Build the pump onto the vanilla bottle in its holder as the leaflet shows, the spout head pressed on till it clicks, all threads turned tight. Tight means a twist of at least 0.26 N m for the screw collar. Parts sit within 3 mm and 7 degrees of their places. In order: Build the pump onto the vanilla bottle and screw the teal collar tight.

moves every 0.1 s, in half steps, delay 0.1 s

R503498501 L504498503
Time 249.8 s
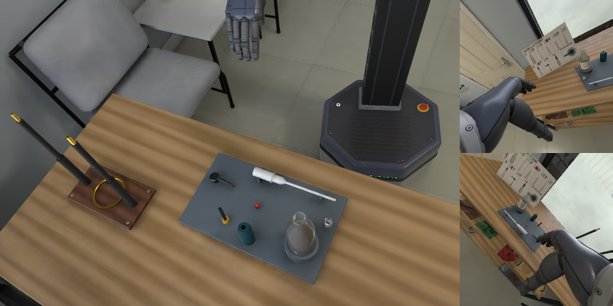C556 R486646421500600500479500402096t515488623i521606624m504606625r487607622l472604602e474645503 L585627366487599492521511597096t515512623i521394624m504394625r487393622l472396602e579633445

Rm500498500
Ri498500500m500481499r500489501l500498501
Ri496500500m500456485r500458494l502476507 L503500501
Ri495500500m502446462r502437467l506446496
Rm502461457r503451448l507440468
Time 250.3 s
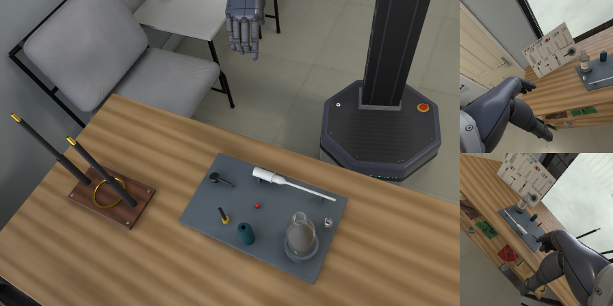C556 R486646421500600500479500402085t515488623i518605624m504570616r487574619l473587608e474645503 L585627366487599492521510597096t515512623i521394624m504394625r487393622l472396602e579633445

Ri498500500m502484471l504464455
Rl501491466
Rm500499494l500501485
Rm500500495r500501495l501500495
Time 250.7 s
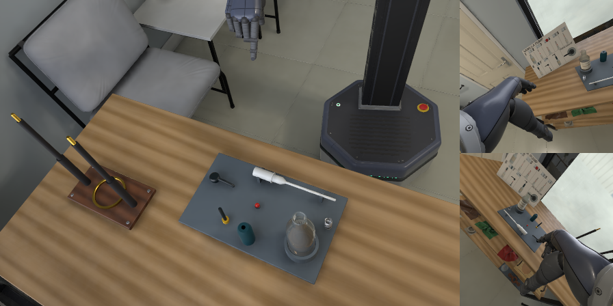C556 R486646421500600500479500402072t515488623i515605624m506543579r490539571l478538563e474645503 L585627366487599492521510597096t515512623i521394624m504394625r487393622l472396602e579633445

Rl501500497 B502500499
B509499495
B518497491
B527496487
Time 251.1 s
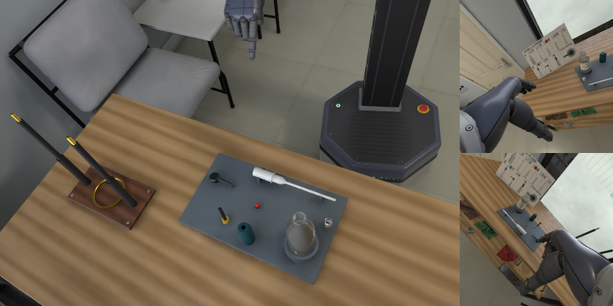C556 R485645421500600500478500402072t515488623i515606624m506544574r490540566l479539559e473645502 L583626364487599492522511597096t515512623i521394624m504394625r487393622l472396602e579633443

B534495483
B541494479
B547493476
B552492474
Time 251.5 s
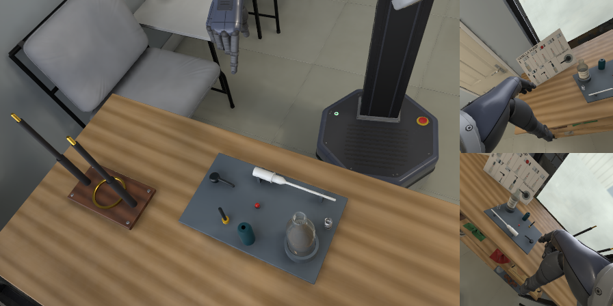C556 R474646411500600500473500404072t515488623i515606624m506544574r490540566l479539559e468645495 L569627350487599493527510596096t515512623i521394624m504394625r487393622l472396602e570633431

B554491472
B556491471
B557491471
B556491472
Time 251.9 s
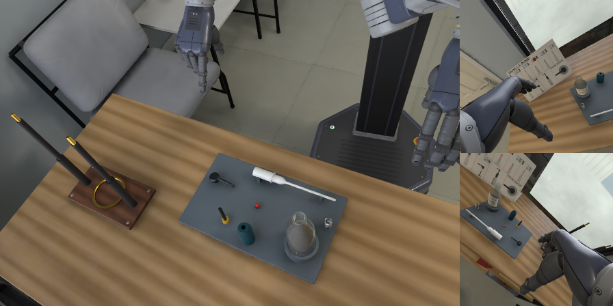C556 R458646400500600500465500407072t515488623i515606624m506544574r490540566l479539559e459645484 L546627330486599494535510593096t515512623i521394624m504394625r487393622l472396602e555633411

B553492473
B549492475
B544493478
B538494481
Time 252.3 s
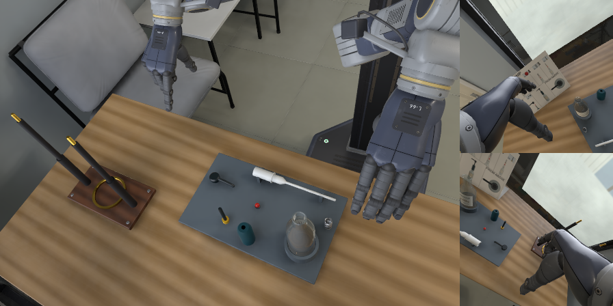C556 R441646390500600500457500410072t515488623i515606624m506544574r490540566l479539559e449645474 L524627313486599495543510590096t515512623i521394624m504394625r487393622l472396602e539633393

B531496484
B523497488
B514498493
hold
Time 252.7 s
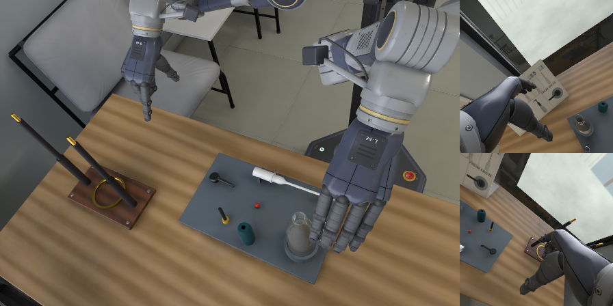C556 R431646385500600500453500412072t515488623i515606624m506544574r490540566l479539559e442645468 L511627305486599496547510588096t515512623i521394624m504394625r487393622l472396602e528633383

hold
hold
hold
hold
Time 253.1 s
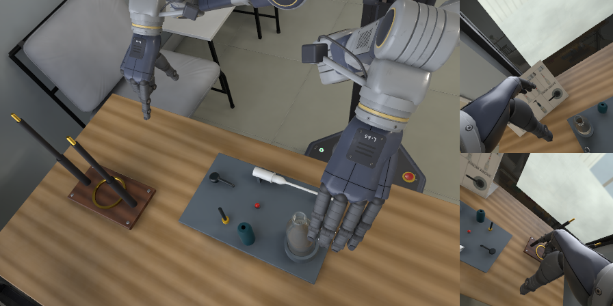C556 R432646386500600500453500412072t515488623i515606624m506544574r490540566l479539559e442645468 L511626306485599496547511588096t515512623i521394624m504394625r487393622l472396602e527633383

R520518489497500494500t500504501i500496501 L506520503503494511500t500496501i500504501m500504500r500504500l500503502
R546536484493500487500t500512502i500489502 L515538513505488523500t500489501i500512501m500512500r500512500l500509505
R565548479489500483500t500512501i500487501 L525552520505484531500t500492501i500509501m500512500r500512500
R574556473489500480500t500512500i500487500 L528562523506480535500t500495500m500505500r500505500l500503502
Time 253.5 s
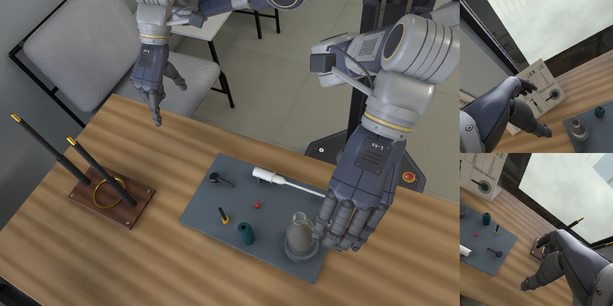C556 R438651383507600497453500412059t515496625i515597626m506544574r490540566l479539559e443649467 L512632307475597497540513591086t515504624i521404626m504402625r488402622l472402606e527636385

R577564470489500477500t500510500i500489500e530566491 L526568522509478538500t500499500r500503500l501503501e515556555
R577564467489500477500t500511500i500488500e537568495 L525570520509480538500t500489501i500505500m500502500e517552558
R576564469488500479500t500512500i500488500e545572492 L525570520511480537500t500497500i500502500
R576562469488500479500t500510500i500490500e555576494 L526570522512480538500t500490501i500504501m500503500
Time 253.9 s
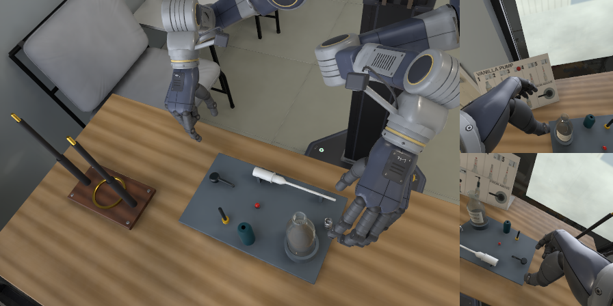C556 R455666375523597488453501412037t515510625i515581626m506544574r490540566l479539559e449664465 L516647312448585497521516596075t515497625i521408626m504406625r488406622l473409608e530649397

R574564470488500479500t500509500i500495500e567574494 L526570522513482540500t501478499i500511501m500507500l499497499
R571566473489500480500t500501499i500496499e574572496 L526570522515484538500t500503499i500500499m500501500
R558566477492502486500t501514497i502483496m500500498r500501498l500501498e576564499 L525570520515484538500i500496499m500498500
R546564481496500493500t500501500i500498500m500500501r500501500l500501500 L524566522515484536500
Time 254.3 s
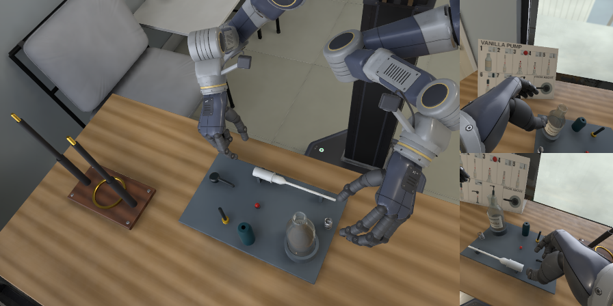C556 R471680368538590480453500412024t515519624i516572625m506543574r490540566l479539559e463680464 L520662316426567497504509600063t515489625i521412626m504410625r488407622l473407608e537660410

R531550486497500497500t501513498i501489498m500500499r500500499l500500499 L519552517511486528500
R519534493t499496501i498508502m500500501r500500501l500500501 L514538512508490520500t500502500
R509518497 L510522507505496511500
R504508499l500500501 L504512504503498506500
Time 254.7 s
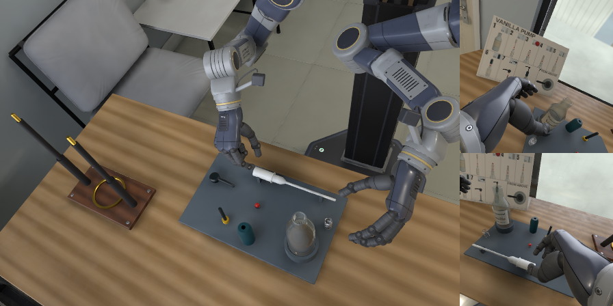C556 R477690366540589478453500412015t516526624i516567625m506543574r490540566l479539559e477689464 L523672319414551494493501600076t515499624i521408626m504408625r488407622l472406608e544664420

R503504500i500503500
hold
hold
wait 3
R504498501 L504498501
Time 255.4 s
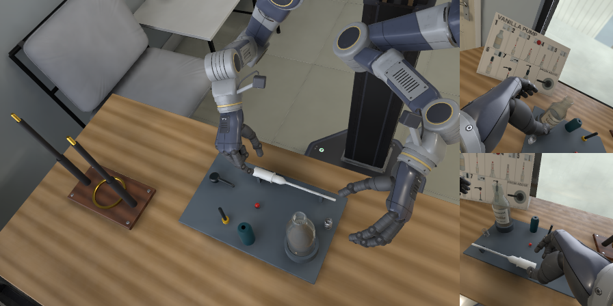C556 R477691365540589479453500412022t515521624i515573625m506543574r490541566l479539559e478690464 L523673319414550494493500600076t515499624i521408626m504407625r488407622l472406608e545665421

R506498503
hold
hold
hold
R510516496
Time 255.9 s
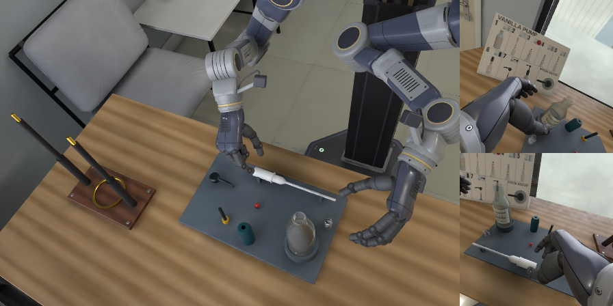C556 R477691366540589479453500412022t515521624i515573625m506543574r490541566l479539559e478690464 L524673319414550494493500600076t515499624i521408626m504407625r488407622l472406608e545665421

R519536490
R523544489e534510506 L504500501
R521542490e515498516
R516536493e500492520
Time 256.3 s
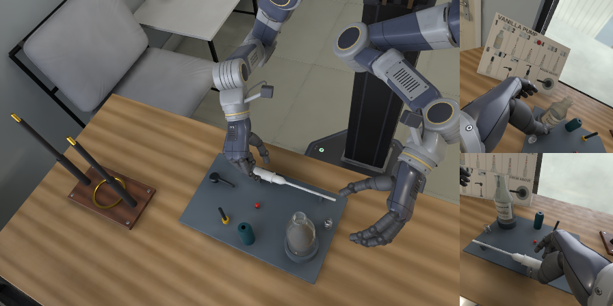C556 R480699364540589479453500412022t515521624i515573625m506543574r490541566l479539559e483692465 L524673319414550494493500600076t515499624i521408626m504407625r488407622l472406608e545665421

R511528497e494492514
R507514499e496496507
Re499498501
hold
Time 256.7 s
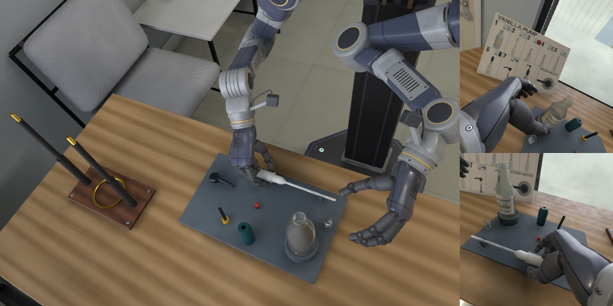C556 R482704363540589479453500412022t515521624i515573625m506543574r490541566l479539559e483690468 L524673319414550494493500600076t515499624i521408626m504407625r488407622l472406608e545665421

hold
Rt500505500i499496500
Ri500490500
Rt500505500i500495500
Rt500504500i500494500
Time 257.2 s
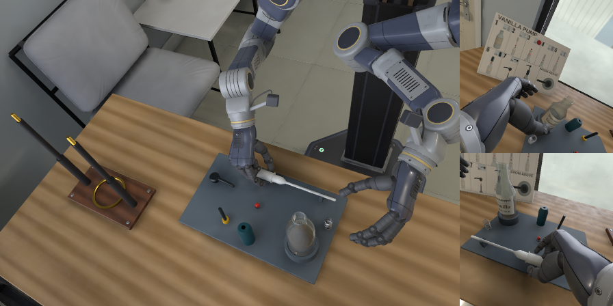C556 R482704363540589479453500412016t515525624i515569626m506543574r490541566l479539559e483690468 L524673319414550494493500600076t515499624i521408626m504407625r488407622l472406608e545665421

Rt500504500i500497500
Rt500504500
Rt500503499i500495499r500500499
Rt500507498i501491497m500500497r500500497l500500498
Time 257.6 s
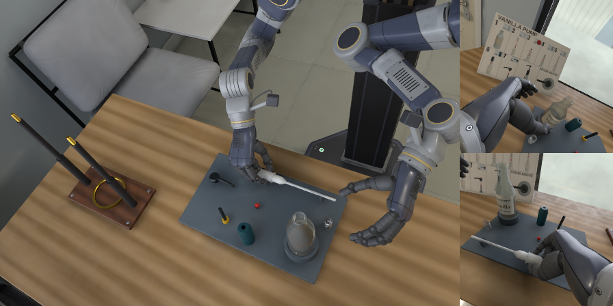C556 R482704363540589479453500412010t515529624i515564626m506543574r490541566l479539559e483690468 L524673319414550494493500600076t515499624i521408626m504407625r488407622l472406608e545665421

R503496500t501508498i502490497l501500497
R501484501t501509498m500500497r500500497e482492498
R503468500499498501500t501510498m500500497r500500497l501501498e473490492
R506448497494492506500m500500497l500500498
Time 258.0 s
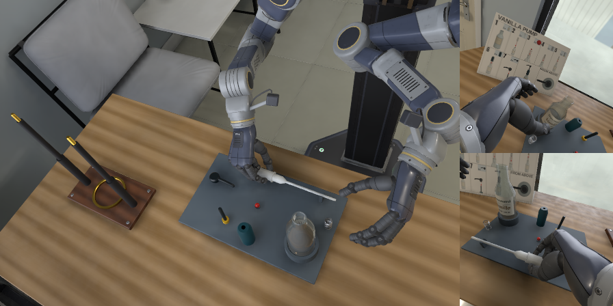C556 R482702363540589479453500412009t515529624i516562625m506543571r490540563l479539557e482690468 L524673319414550494493500600076t515499624i521408626m504407625r488407622l472406608e545665421

R509434492490484513500m500500497r500500497l500500498
R513434485480474522500
R515442478470464532500m500500497r500500497l500501498
R516448476465460536500
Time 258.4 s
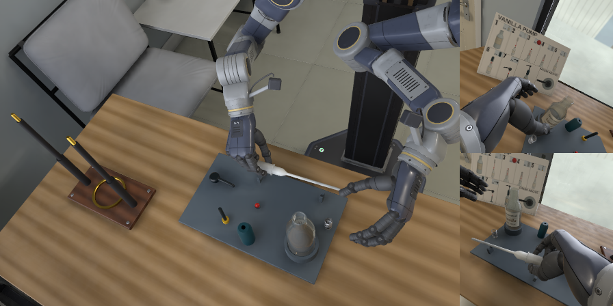C556 R483690360534591475464488407009t515529624i516562625m506544568r491540560l479540554e474687464 L524673319414550494493500600076t515499624i521408626m504407625r488407622l472406608e545665421

R517450475467458535500m500500497r499501498l500501498
R516448473467458535500
R515450475467460535500
R516452476467460535500m500501499r500501499l500501499
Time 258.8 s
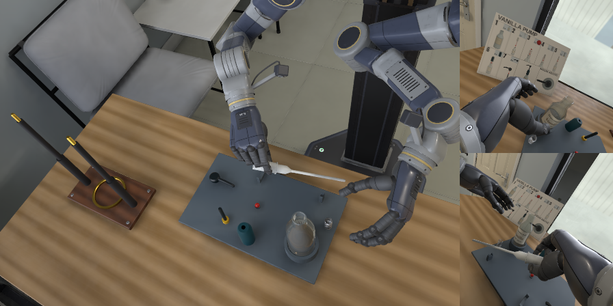C556 R486678354519590461502460408009t515529624i516562625m506544564r490541557l478541552e467683464 L524673320414550494493500600076t515499624i521408626m504407625r488407622l472406608e545665421

R516450476465458536500
R516450476465458536500
R515450475467460535500m500501499r500501499
R515446472468460536500
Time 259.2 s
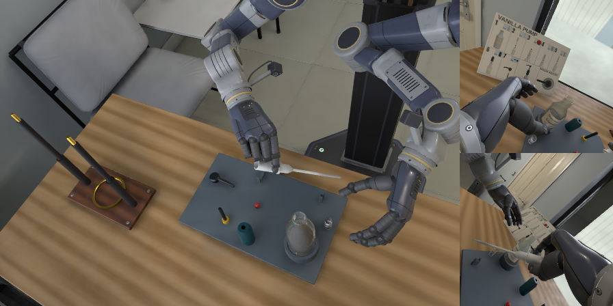C556 R488667348510582444542445428009t515529624i516562625m506545563r490542556l478542551e458676461 L524673319414550494493500600076t515499624i521408626m504407625r488407622l472406608e545665421

R516440468468460539500
R518432464468462542500e452454435
R519426459471464545500e450442426
R522418457474468545500e455434416
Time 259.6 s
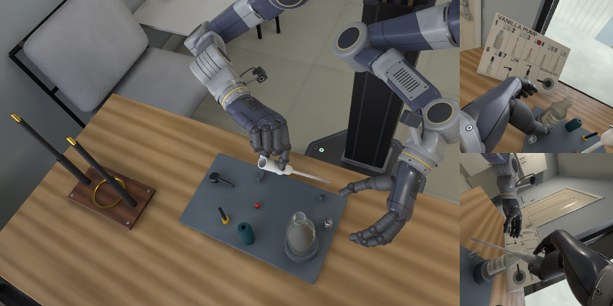C556 R491654340507569428575449458010t515529624i516562625m506545562r490543556l478542551e448668450 L524673319414550494493500600076t515499624i521408626m504407625r488407622l472406608e545665421

R525414454477472542500e462426412
R525414451478476541500e469418416
R523412452478480541500
R523412452480482539500
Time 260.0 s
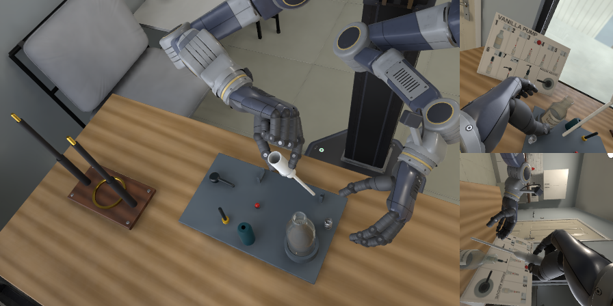C556 R495635329503557418595473485010t515529624i516562625m506545562r490543556l478542551e439651431 L524673319414550494493500600076t515499624i521408626m504407625r488407622l472406608e545665421

R522420457481482538500
R516456471487488527500
R510494487493494513500
R504508496
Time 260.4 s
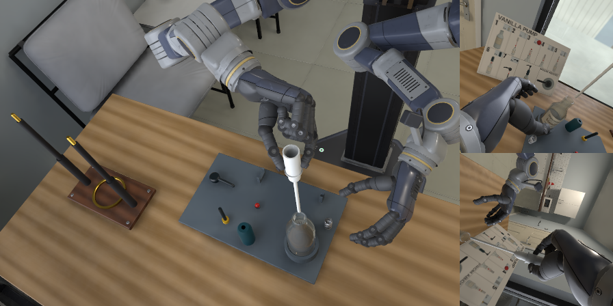C556 R499619320500547412600498499010t515529624i516562625m506545562r490543556l478542551e438636416 L524673319414550494493500600076t515499624i521408626m504407625r488407622l472406608e545665421

R503506500499500501500
hold
Rt502510497i500492498
hold
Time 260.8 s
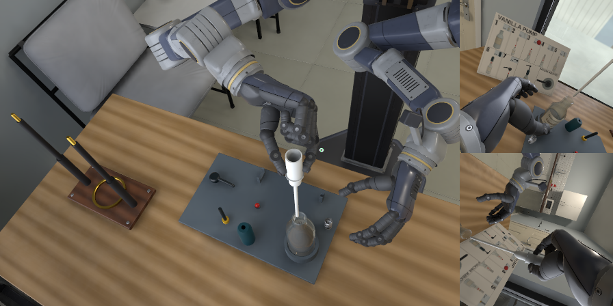C556 R499620319500545411600500500010t515529624i516562625m506545562r490543556l478542551e439637416 L524673319414550494493500600076t515499624i521408626m504407625r488407622l472406608e545665421

hold
R501506501501500499500e499500504
R503514503503500497500t500508498i501490497
R503530503503500497500
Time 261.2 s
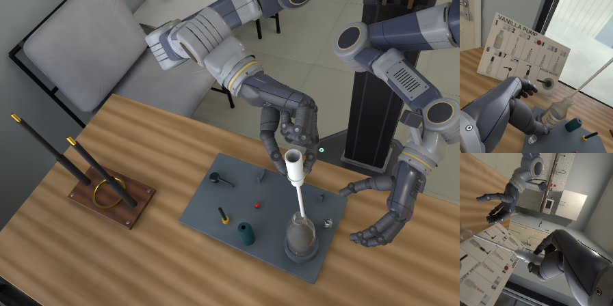C556 R499621319500546411600500500009t516530624i515563626m506545562r490543556l478542551e438637416 L524673319414550494493500600076t515499624i521408626m504407625r488407622l472406608e545665421

R504550501
R503570500e504548521
R503588500e507556527
R501592499t504508498i501493498e512562524
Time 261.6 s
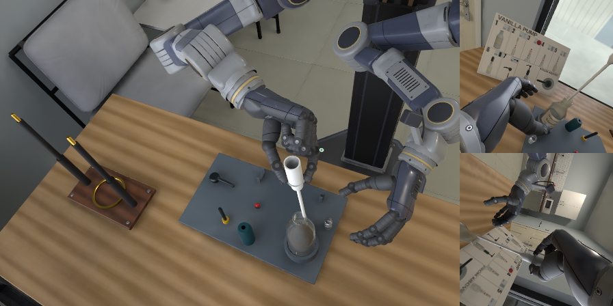C556 R499631319501547412600498500008t513531624i515561625m506545562r490543556l478542551e439644419 L524673320414550494493500600076t515499624i521408626m504407625r488407622l472406608e545665421

R504584501e515558524
R506572503e515548521
R506560503e514540517
R501548501e513530513
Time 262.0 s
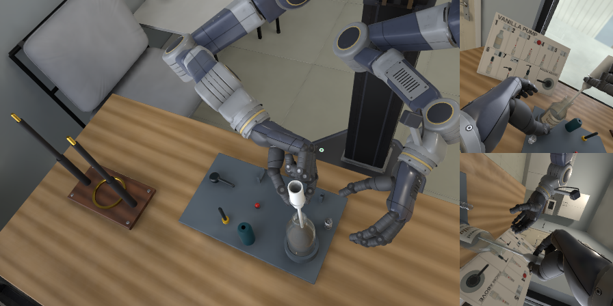C556 R499650319501547412600498500006t516532624i516561625m506545562r490543556l478542551e442656424 L524673319414550494493500600076t515499624i521408626m504407625r488407622l472406608e545665421

R501538501
R503532500
R503528500
R501520501t500507498
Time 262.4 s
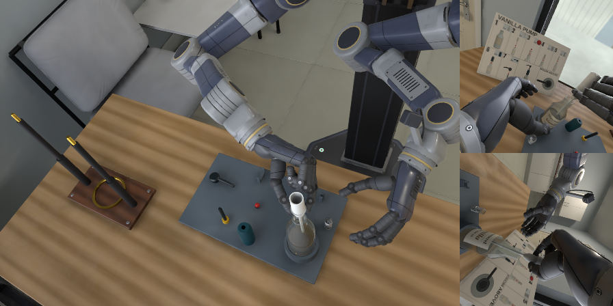C556 R499659319501547412600498500006t517532624i516561625m506545562r490543556l478542551e445662427 L524673319414550494493500600076t515499624i521408626m504407625r488407622l472406608e545665421

R503516503
hold
hold
R503498500
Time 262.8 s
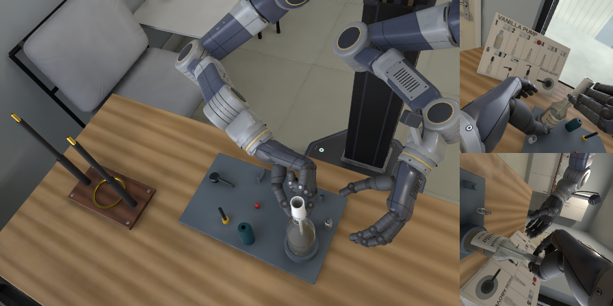C556 R499663319501547412600498500006t516532623i516561625m506545562r490543556l478542551e446665428 L524673319414550494493500600076t515499624i521408626m504407625r488407622l472406608e545665421

hold
Rt500505499i501495499
Rt500502500i500498500
R503498503t500499500i500501500
Rt500498500i500502500
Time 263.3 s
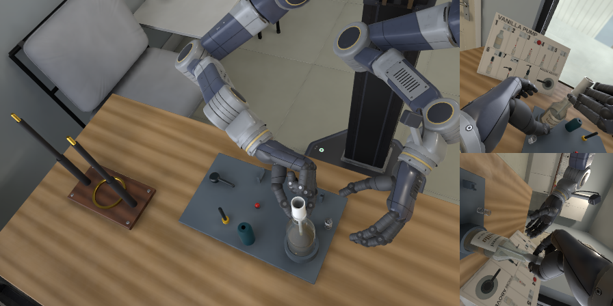C556 R499663319501547412600498500007t516531624i516562625m506545562r490543556l478542551e446665428 L524673319414550494493500600076t515499624i521408626m504407625r488407622l472406608e545665421

R503498503t500497500i500503500
R503498503t500496500i500504500
Rt500494500i500506500m500499505r500500503l501498502
Ri500506500m500499506r500499504l500499503
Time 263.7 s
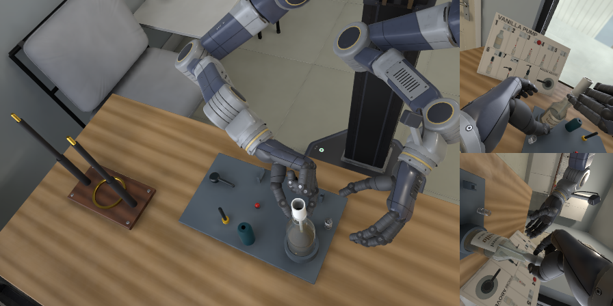C556 R499663320501547412600498500012t516528624i516565625m506545562r490543556l478542551e446665428 L524673319414550494493500600076t515499624i521408626m504407625r488407622l472406608e545665421

Rt499496500m500500506r500498507l501498506
Rm500500506r500499504
Rm500499505r500500504l500500502
R503496503t500504501i500496500m500499504r500499504l500500503
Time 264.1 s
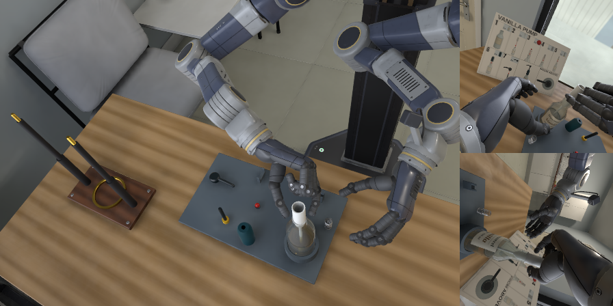C556 R499663320501547412600498500020t515523624i516571625m506544570r490541562l479539557e446665429 L524673319414550494493500600076t515499624i521408626m504407625r488407622l472406608e545665421

R503488514r500499503
R501480530500502497500t500504500i499495500
R492480541506510483500t500504499i500496499e499508540
R484490544513518465500t501515496i502486496m500500498r500501498l500500498e510526554
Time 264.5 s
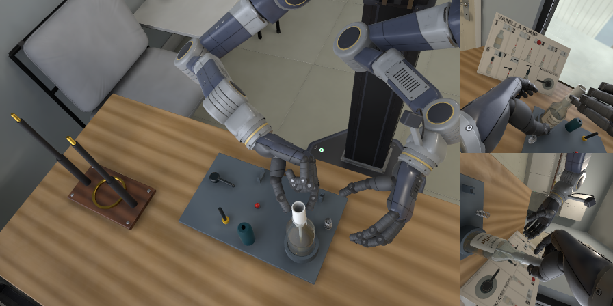C556 R499661323501547412600497499014t515526625i515567625m507543574r490540566l479539559e446665431 L524673319414550494493500600076t515499624i521408626m504407625r488407622l472406608e545665421

R480506536515524452500t500504499i500495499m499500500r500501500l501500500e526542558
R475520526518526447500t501510497i501490497m500500498r500500498l500500498
R474526522521528444500t500498501i500503501m500500501r500500501l500500501
R473526521521528444500t499493502i499507502m500500502
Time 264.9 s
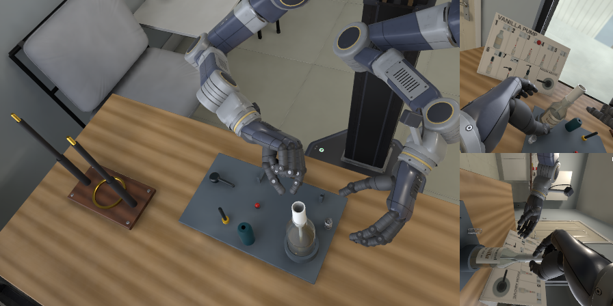C556 R494662331504556417592466481000t516536622i516557623m506543573r490541565l479539559e451673443 L524673320414550494493500600076t515499624i521408626m504407625r488407622l472406608e545665421

R473526521519528445500
R473526521521530447500e550534546
R474526522522530448500e546526545
R473526524522532448500e545522540
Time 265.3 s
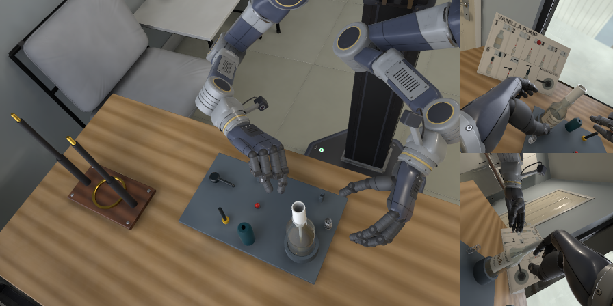C556 R488669336512565425563436455009t515529624i515564625m506543575r490541566l479539559e463683454 L524673319414550494493500600076t515499624i521408626m504407625r488407622l472406608e545665421

R473526521524532449500e542518538
R473526521525534451500e536512532
R474526522528534451500
R471526522529534452500
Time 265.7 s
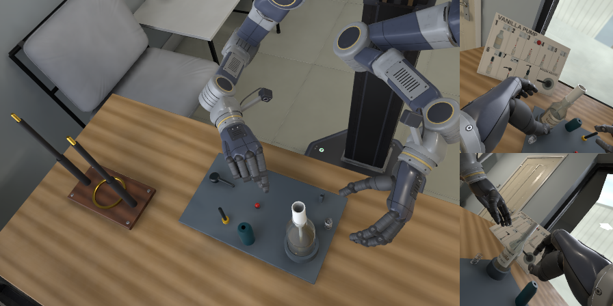C556 R482675341522571433522429433010t515529624i515564625m506543575r490541566l479539559e472687462 L524673319414550494493500600076t515499624i521408626m504407625r488407622l472406608e545665421

R473526521531536454500
R474528522531536454500
R474526522532536455500
R471526522533536457500
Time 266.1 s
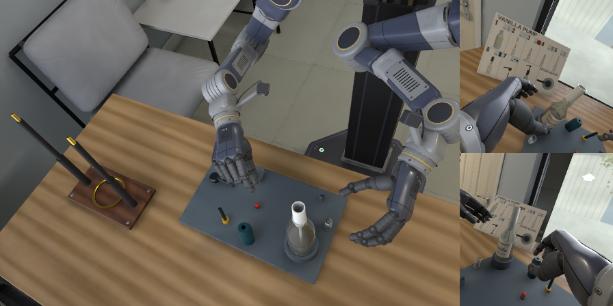C556 R476681346531575442478446419010t515529624i515564625m506543575r490541566l479539559e479689466 L524673319414550494493500600076t515499624i521408626m504407625r488407622l472406608e545665421

R471526522533536457500
R474530519533536457500
R481540512530532460500
R493548504526528467500
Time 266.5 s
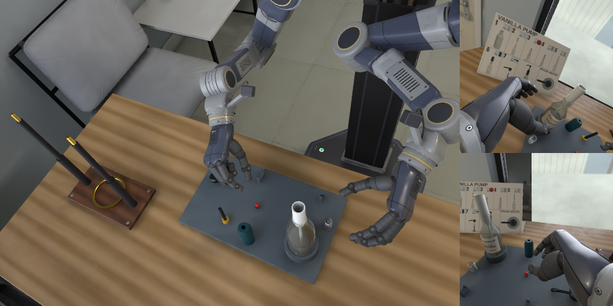C556 R469688351542576450442480421010t515529624i515564625m506543575r490541566l479539559e483692463 L524673319414550494493500600076t515499624i521408626m504407625r488407622l472406608e545665421

R504542496516516482500
R514530492506506494500
R513516493
R507508496
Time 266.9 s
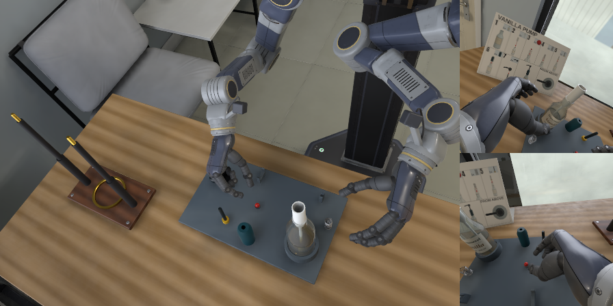C556 R469697350548574454430500428010t515529624i515564625m506543575r490541566l479539559e487694460 L524673319414550494493500600076t515499624i521408626m504407625r488407622l472406608e545665421

hold
hold
hold
R510512496
R517526489
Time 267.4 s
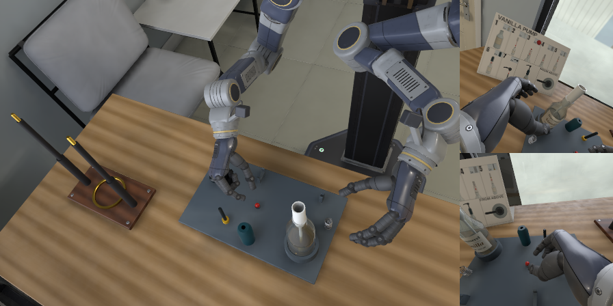C556 R470698350548574454430500428010t515529624i515564625m506543575r490541566l479539559e488695459 L524673319414550494493500600076t515499624i521408626m504407625r488407622l472406608e545665421

R519530485
R517530486
R516526488
R511520492
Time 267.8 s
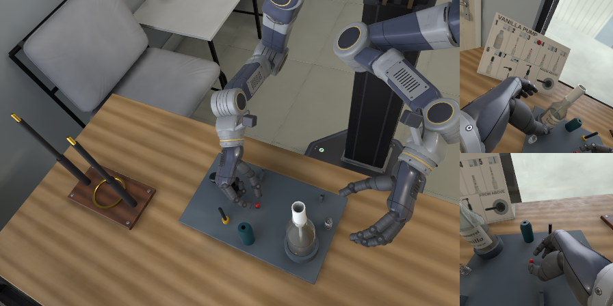C556 R473705347548574454431500428010t515529624i515564625m506543575r490541566l479539559e492696458 L524673319414550494493500600076t515499624i521408626m504407625r488407622l472406608e545665421

R509508497
hold
hold
Rt500505500i500497500
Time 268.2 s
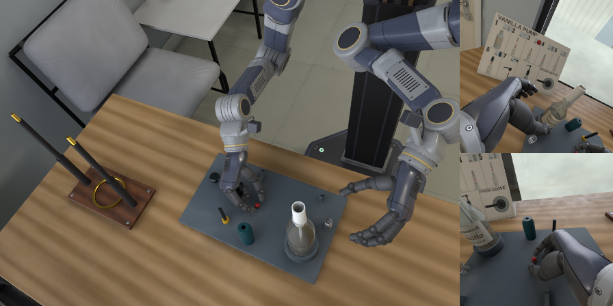C556 R475707345548574454430500428010t515529624i515564625m506543575r490541566l479539559e493697458 L524673319414550494493500600076t515499624i521408626m504407625r488407622l472406608e545665421

hold
R503500500t500505500i500496500
Rt500504500i500496500
Rt500502499i500498499m500500499
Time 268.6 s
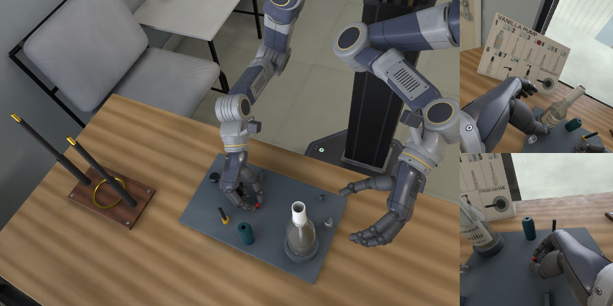C556 R475707345548575454430500428003t515534624i516560625m506543575r490541566l479539559e494697458 L524673319414550494493500600076t515499624i521408626m504407625r488407622l472406608e545665421

Rt501504499i501496499m500500497r500500497l500500498
R501490501
R501478501m500500497r500500497l501500497
R503462500m500500497r500500497e480498491
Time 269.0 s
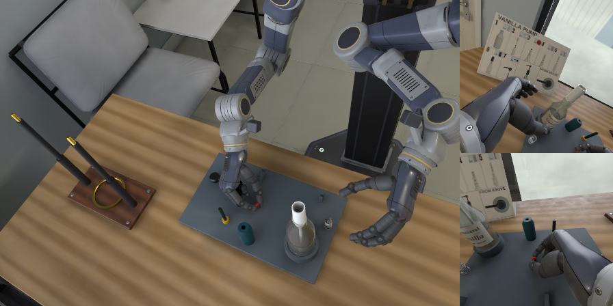C556 R474706345548575454430500428001t515535624i516559625m506543572r490541563l478539558e493697457 L524673319414550494493500600076t515499624i521408626m504407625r488407622l472406608e545665421

R506448497500498500500m500500497r500501498l500501498e463494488
R511436492e445488481
R519426482500496500500e424480473
R525420474500494500500e409468460
